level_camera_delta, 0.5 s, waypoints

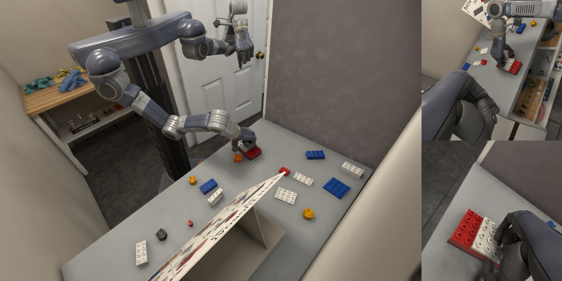R 64 624 614, 1 100 -1, 85 0 53, 20, tips 16 21 106, 18 69 101, 6 43 74, -10 41 66, -22 39 59. L 91 390 914, 1 100 -1, -7 1 100, 0, tips 21 -44 80, 17 -48 125, 6 -43 75, -10 -41 66, -23 -38 59. Base. Camera 651, -9 67 73, 99 13 0

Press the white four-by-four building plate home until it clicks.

R495494498499500506505i496511512m500500500r500500500l500500500 L502501498500500500500t501499500i500500500m500500500r500500500l500500500 B500500500
